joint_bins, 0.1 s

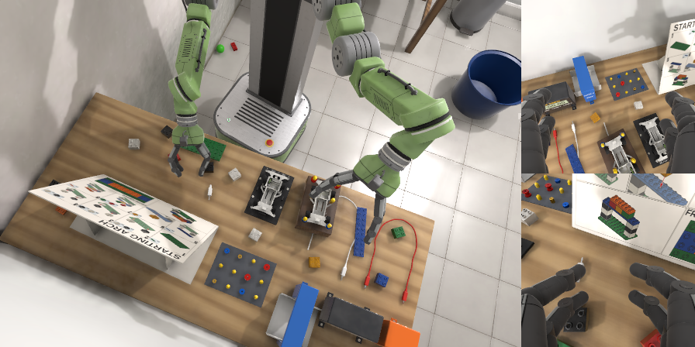R joints -24 -3 50 39 21 -47 89, 631 79 77, 60 38 -71, 54 -84 1, 50, tips 18 -33 146, 18 33 147, -18 33 147, -18 -33 147. L joints 45 15 58 52 74 -116 86, 598 512 361, 69 -12 -72, -18 -98 0, 126, tips 18 74 147, 18 -74 147, -18 -74 147, -18 74 147. Torso joints 791. Base. Camera 861 418 1088, -31 -14 -94, -52 85 5

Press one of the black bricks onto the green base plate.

128 128 128 128 128 128 128 102 128 128 128 128 128 128 128 128 128 128 128 128 128 128 128 128 128 128 128 255 128 128 128 128 128 128 128 128 128 128 128 128 128 128 128 128
